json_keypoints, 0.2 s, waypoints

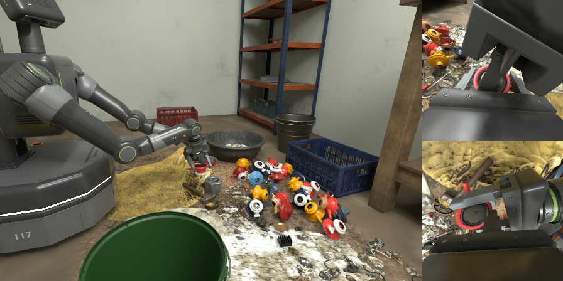R 661 -4 171, 28 30 -91, 14 93 35, 0. L 650 -45 161, 8 -91 -40, -99 -11 5, 76. Camera 399 -1022 625, 28 91 -31, 96 -29 1
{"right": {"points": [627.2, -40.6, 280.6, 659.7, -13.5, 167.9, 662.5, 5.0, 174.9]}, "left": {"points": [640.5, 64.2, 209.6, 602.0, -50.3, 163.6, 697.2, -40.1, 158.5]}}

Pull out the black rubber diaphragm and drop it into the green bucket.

{"right": {"points": [625.4, -44.8, 280.8, 658.3, -21.2, 167.3, 661.1, -2.5, 173.8]}, "left": {"points": [641.4, 67.4, 210.4, 608.3, -46.4, 163.5, 693.9, -36.9, 159.1]}}
